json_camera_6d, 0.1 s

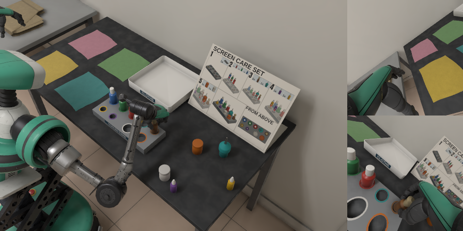R -78 35 1354, -6 66 75, 57 -59 57, 21, tips 16 28 124, 24 63 126, 6 63 125, -10 43 56, -22 42 51. L -767 -412 1568, -1 66 75, -56 62 -55, 96, tips 15 12 123, 21 -106 124, 4 -106 125, -13 -107 122, -28 -104 102. Base. Camera 1124, 1 -66 -75
{"right": {"position": [-0.078, 0.035, 1.354], "rotation": [-0.819, -0.463, 0.340, 0.571, -0.592, 0.569], "gripper": 0.021, "thumb": [0.016, 0.028, 0.124], "index": [0.024, 0.063, 0.126], "middle": [0.006, 0.063, 0.125], "ring": [-0.010, 0.043, 0.056], "little": [-0.022, 0.042, 0.051]}, "left": {"position": [-0.767, -0.412, 1.568], "rotation": [0.826, 0.426, -0.368, -0.563, 0.619, -0.547], "gripper": 0.096, "thumb": [0.015, 0.012, 0.123], "index": [0.021, -0.106, 0.124], "middle": [0.004, -0.106, 0.125], "ring": [-0.013, -0.107, 0.122], "little": [-0.028, -0.104, 0.102]}, "base": [0.000, 0.000, 0.000]}

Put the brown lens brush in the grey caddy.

{"right": {"position": [-0.078, 0.038, 1.357], "rotation": [-0.819, -0.463, 0.340, 0.571, -0.592, 0.569], "gripper": 0.006, "thumb": [0.018, 0.042, 0.121], "index": [0.022, 0.053, 0.123], "middle": [0.006, 0.059, 0.123], "ring": [-0.010, 0.044, 0.055], "little": [-0.022, 0.042, 0.050]}, "left": {"position": [-0.767, -0.412, 1.569], "rotation": [0.826, 0.426, -0.368, -0.563, 0.619, -0.547], "gripper": 0.096, "thumb": [0.015, 0.012, 0.123], "index": [0.021, -0.106, 0.124], "middle": [0.004, -0.106, 0.125], "ring": [-0.013, -0.107, 0.122], "little": [-0.028, -0.104, 0.102]}, "base": [0.000, 0.000, 0.000]}
